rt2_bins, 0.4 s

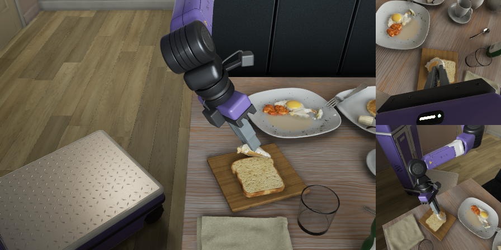R 304 -709 92, 40 -29 -87, -13 -96 25, 8. Camera -160 -1073 606, 49 61 -63, 76 -64 -3

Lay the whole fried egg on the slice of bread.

0 107 108 109 128 128 128 235
